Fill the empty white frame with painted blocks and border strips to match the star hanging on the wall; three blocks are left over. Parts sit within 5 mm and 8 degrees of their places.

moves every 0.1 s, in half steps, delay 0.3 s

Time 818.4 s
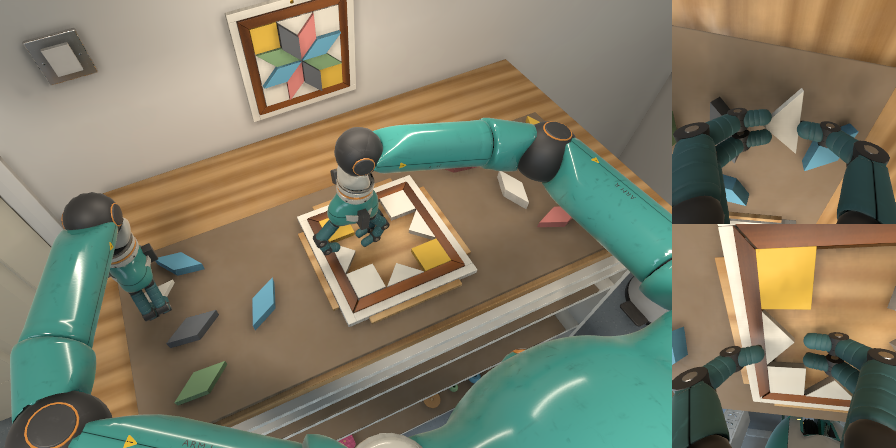C555 R496684367490599495588511546039t500471629i512527631m488527631e577638378 L411683343500600500450500587025t500522630i512480631m488480631e427620271

R553500552501474497500 L589498544500502500500
R553500552501474497500 L587500544500504500500t500492496
R553500552501474497500 L588500546
R553500552502474499500 L587500544500502500500i500507497e523492557
R553500552502474499500 L589500544500504500500e528488558
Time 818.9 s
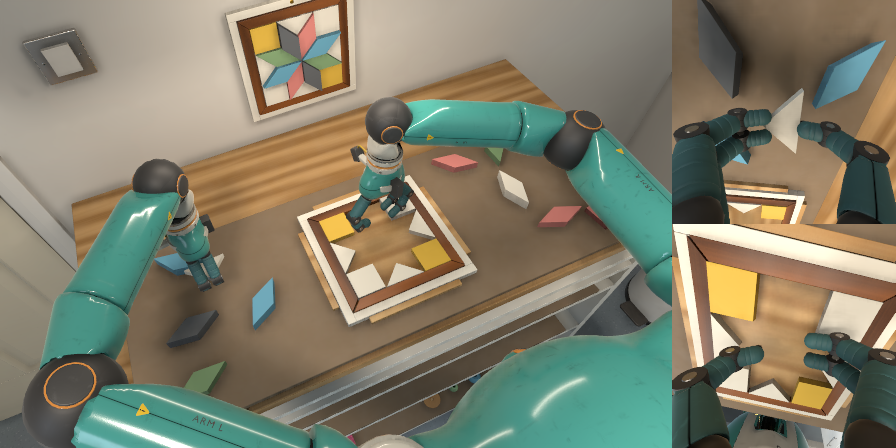C555 R509684380494600495576508564039t500471629i512528631m488528631e587638382 L433681354500600500453500588024t500522630i512480631m488480631e429618280

R553500552504474498500 L589500544m500508497
R552500552504474498500 L587500544501504497500t500491496
R552500552501474497500 L587500544
R553500552501474497500 L587500544500502500500
R553502552504474498500 L587500544500502500500
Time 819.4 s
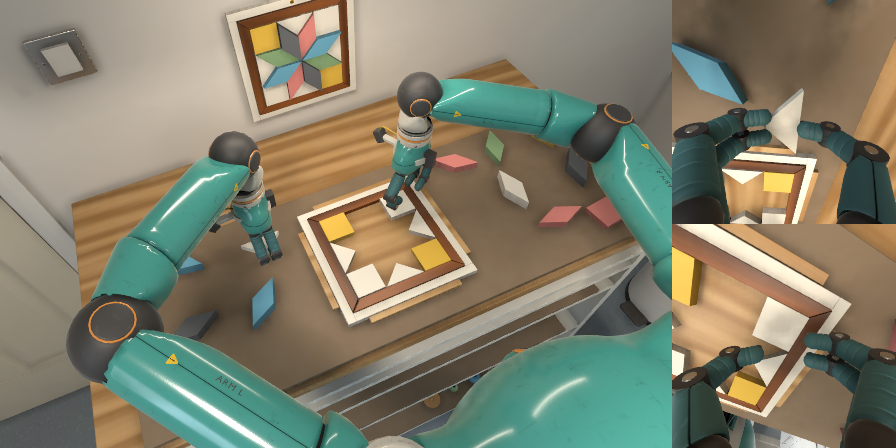C555 R525683396496600496556506583039t500471629i512528631m488528631e601638385 L460681368500600500456500590024t500522630i512480631m488480631e437617298

R553502552504474500500 L587500544500504500500e553498561
R553502552502474499500 L587508544e558496558
R553504552502474499500 L587516544502504499500
R549504547504476498500 L581518540
R543504541504478498500 L570520534500502500500
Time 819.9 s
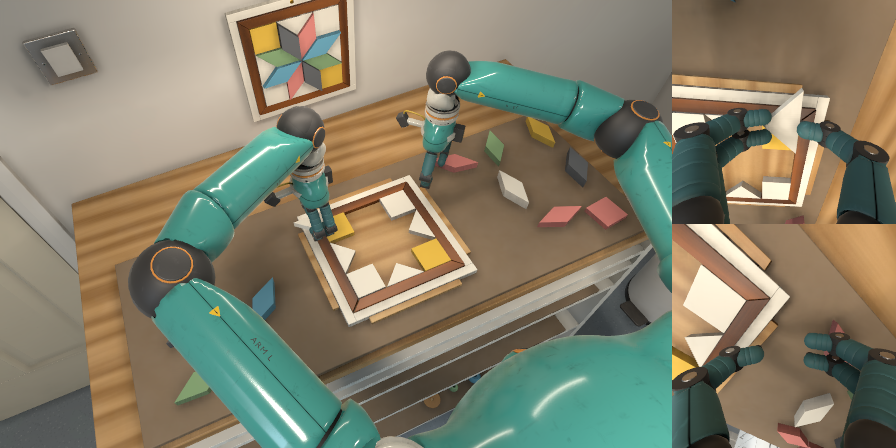C555 R540684410499600497534503594039t500471629i512528631m488528631e611638386 L484681380500600499459500591024t500522630i512480631m488480631e451617316

R530502531502484499500 L552512526
R519502520503490501500 L533506517502502499500
R510500509 L514500507
hold
L500500500500500500500
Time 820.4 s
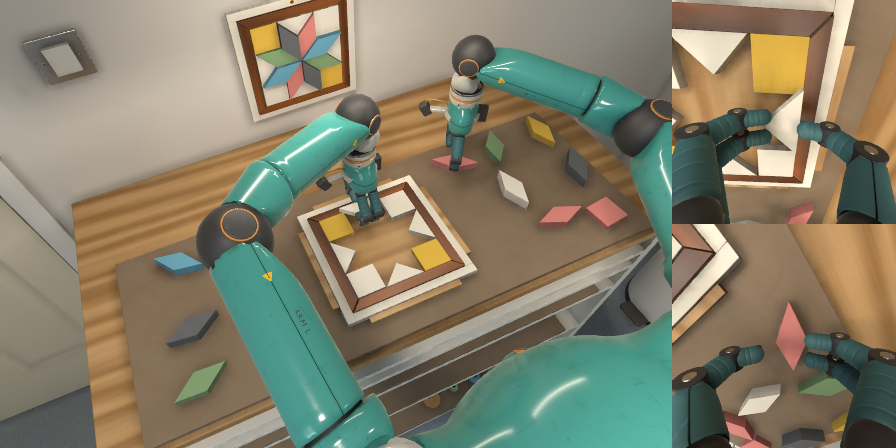C555 R551685421500600499515501599039t500471629i512528631m488528631e616638386 L502685389500600500460500592024t500522630i512480631m488480631e463619326

hold
L500502500i500508496
R497508499 L498506501506500500500
R497518497 L497512499513500501500
R499524498 L499514498514500503500
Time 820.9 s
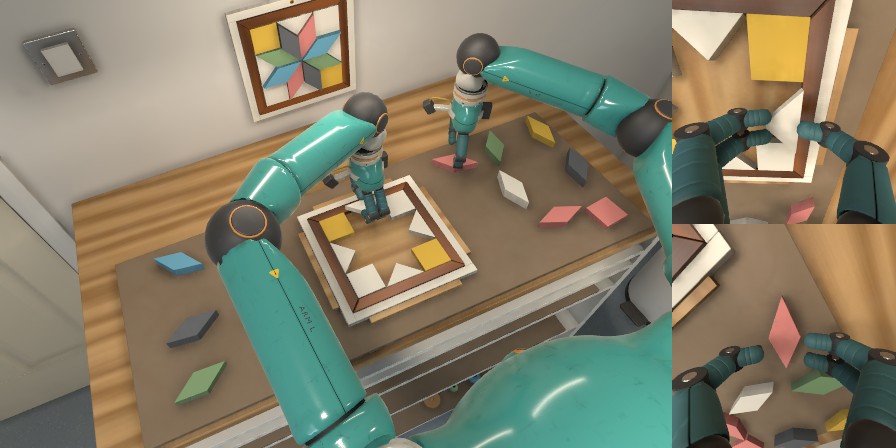C555 R552685422500600500514500599039t500471629i512528631m488528631e617638386 L503685390500600500461500592024t500522630i512480631m488480631e464620326

R500524500 L501514497512500502500
R500522500 L500512500507500501500
R500518500 L499512503
R500512500 L499508503
R500508500 L499506503
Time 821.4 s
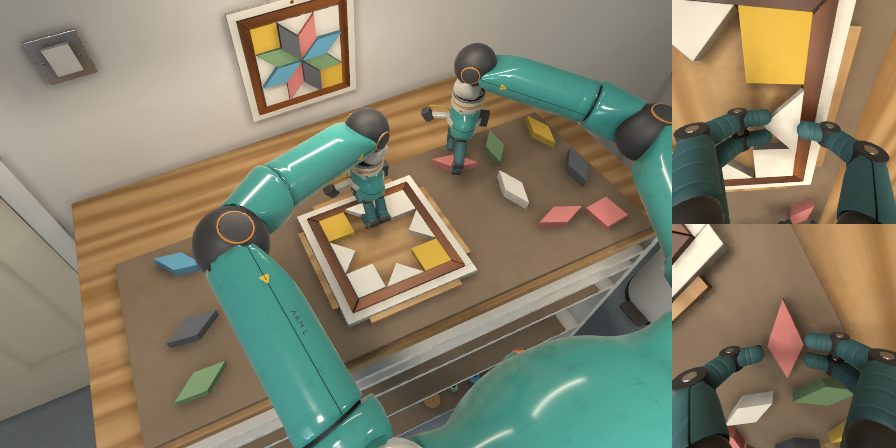C555 R552690422500600500514500599039t500471629i512528631m488528631e617641386 L503689390499599511461490591024t500522630i512480631m488480631e460619324

hold
hold
Rt500506500i500495499m500495499 Lt500493497i500506497m500506498
Rt500507500m500494499 Lt500498499i500502499m500502499
Ri500495500 Lt500501500i500499500m500499500
Rt500498500i500495500m500499500 Lt500503500i500498500m500498500
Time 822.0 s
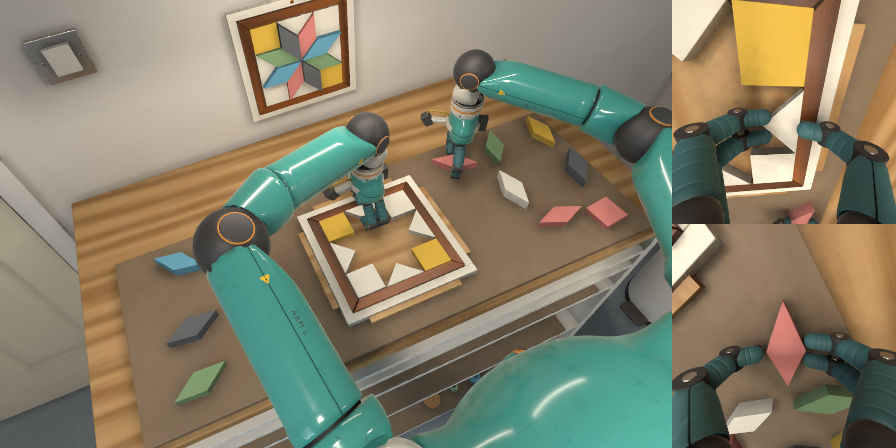C555 R552692422500600500514500599039t500471629i512528631m488528631e617642386 L503690390499599511461490591024t500521630i512480631m488480631e460620324

Rt500500499i500499500m500498499 Li500497500m500497500
Rt500501499i500498499m500497499 Li500498500
R500500500t500504499i500498499m500497499
R500488500m500497499 L502492499
R499476498 L499482498t500503500i500497500m500497499
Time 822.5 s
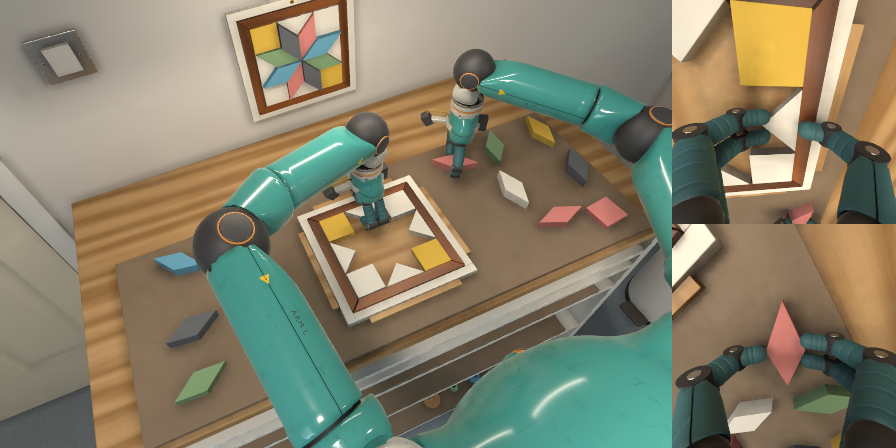C555 R552692422499600500514500599032t500474629i512523631m488524631e617641386 L503690390499599511461490591029t500524630i512478631m488478631e460620324

R496462495502504499500t500504498i500497499m500496499 L492474490t500505500i500495500m500495499
R490456491500510500500t500505498i500496499m500495499 L483472479498498501500
R480460482500518500500 L467476462497494499500
R472472475499526498500t500506497i500495498m500494498 L454484445497494499500
R466482469499532498500 L445490434497492499500
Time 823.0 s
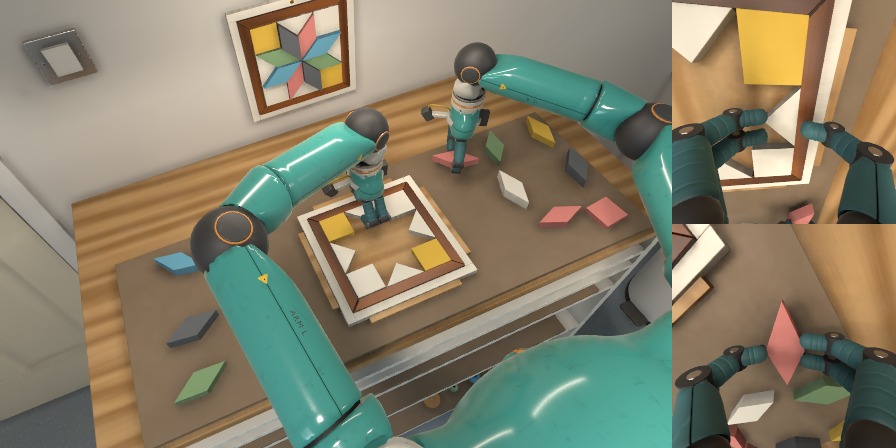C555 R551686421500600500517500599032t500475630i512523631m488524631e616638386 L502686389499599511461490591036t500527630i512474631m488474631e458618322

R463492468500534500500t500507497i500494498m500493498e480488499 L440492427496492500500
R461496468500536500500m500493497e478492498 L437496424496492500500e445486429
R463498468500536500500t500508496i500493497 L437500424497492499500
R462500466500536500500t500509496m500492497 L437500424497490499500
R462502466500536500500 L437502424496490500500
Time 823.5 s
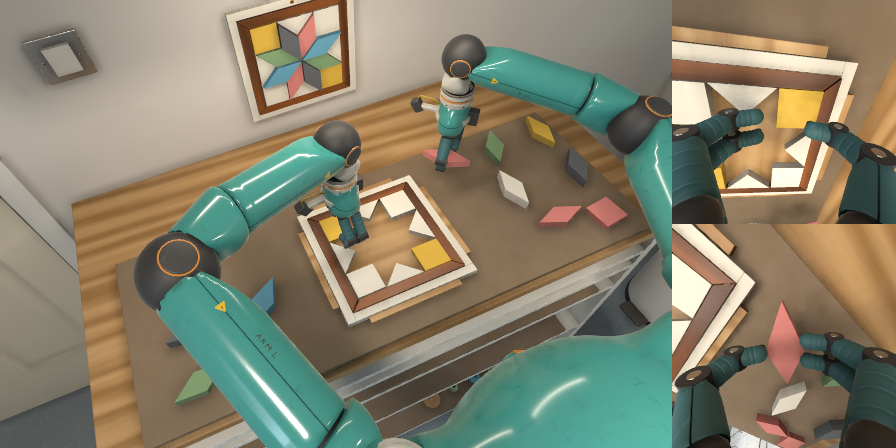C555 R543680414500600500543500590031t500475630i512523631m488524631e610635386 L488683372498600508455492589040t500529630i512472631m488472630e443614306

R462500466500536500500 L438500426496492500500
R463500468500536500500i500492497 L438500426496492500500
R462500466500536500500t500510496 L439500425497492499500
R462500466500538500500t500510495 L439500423497492499500
R462502466500538500500m500491496 L437500424496492500500
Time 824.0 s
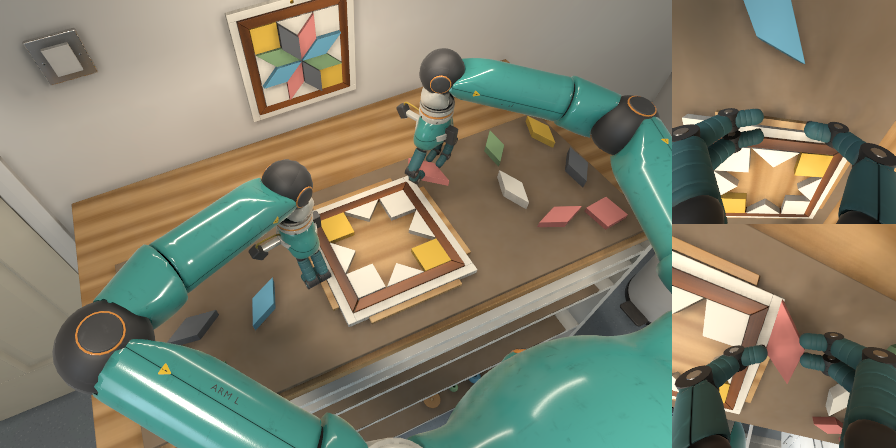C555 R532680404500600500571500571031t500475630i512523631m488524631e603635385 L471683351499600506447494585040t500529630i512472631m488472630e431614283

R463504468500536500500 L438500426496490502500
R463510468500536500500 L438500426498490501500
R463514468498536501500 L437500424497492499500
R462514466498536501500 L437502424497492499500
R463514468500536500500 L439504425496492500500
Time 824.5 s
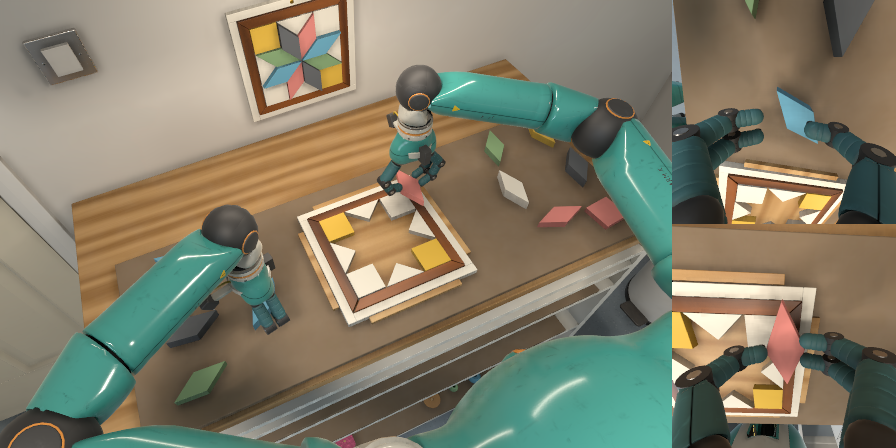C555 R522681395500600501591500542031t500475630i512523631m488524631e594636384 L453683331499600504440496580040t500529630i512472631m488472630e426617257

R466512470500534500500 L444506432496492500500
R470508473500530500500 L450506440497492499500
R477504481500522500500 L463504457497494499500
R487500488500512500500 L476502473e506510478
R493500494500506500500 L488500487
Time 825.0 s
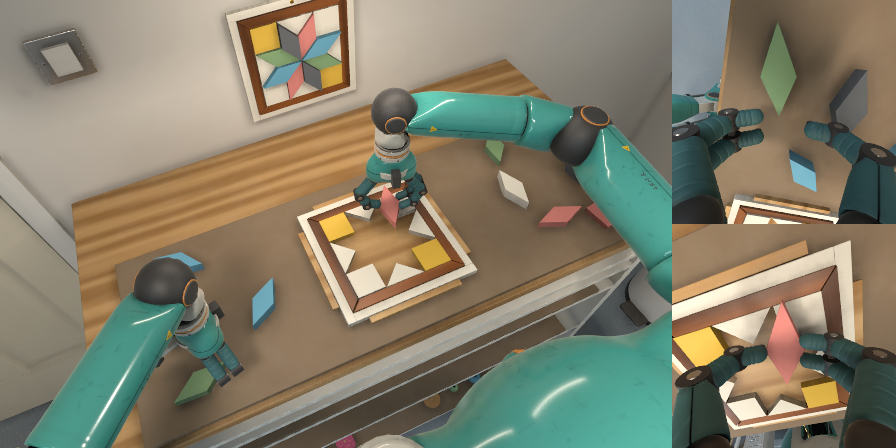C555 R512685386500600500599500510031t500475630i512523631m488524631e586637382 L437684311500600501434499575040t500529630i512472631m488472630e430620234

hold
hold
hold
R501506502498500505500 L500510500
R501510502497500510500 L498518501
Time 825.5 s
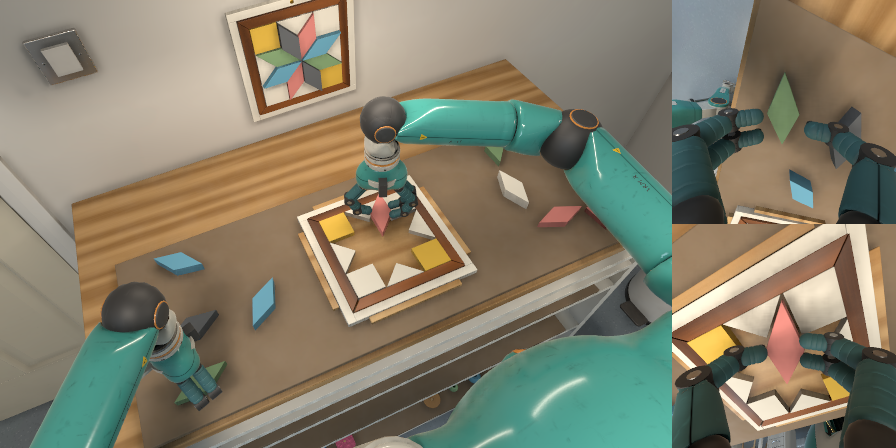C555 R510685384500600500600500501031t500475630i512523631m488524631e584637381 L433684306500600500433500574040t500529630i512472631m488472630e431622231

R501514502 L501524502
R500514500499500503500 L501524502
R499514503 L500522500
R500512504 L500518500
R499510503 L500512500
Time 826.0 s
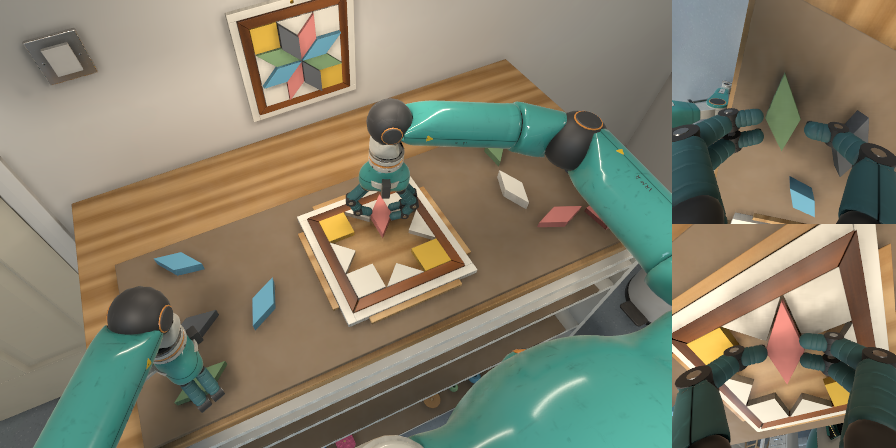C555 R510687384495600499600505501031t500475630i512523631m488524631e586639382 L433688306500600500433500574040t500529630i512472631m488472630e430621231

R499506503 L500508500
hold
R501502502
Rt500508496i500494497m500494498 Lt500494500i500505500m500504500
Rt500503499i500498499m500498499 Lt500493500m500505500
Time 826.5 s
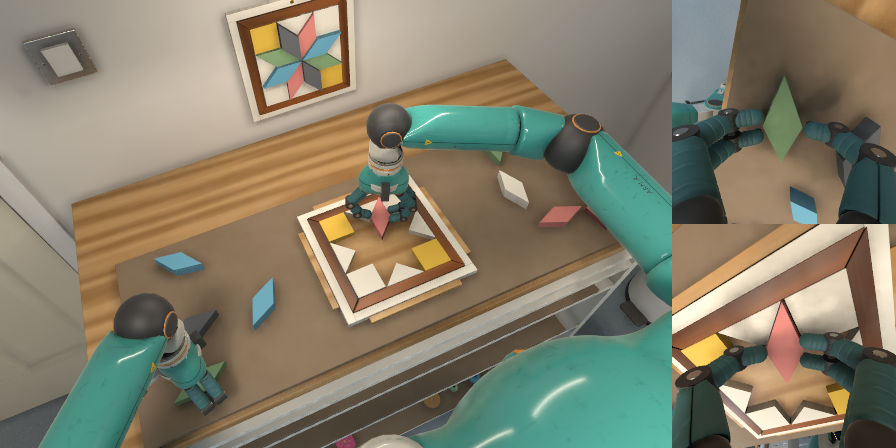C555 R509690384495600498600505501031t500475630i512523631m488524631e587641382 L432692306500600500433500574040t500529630i512472631m488472630e430621232

Rt500499500i500501500m500501500 Li500505500
Rt500498500i500502500m500502500 Lt500501499i500501499m500502500
Rt500496500i500504500m500504500 Lt500499498i500504498m500502499
Rt500497500m500503500 Lt500495497i500506497m500505498
Lt500491496i500508497m500507497
hold
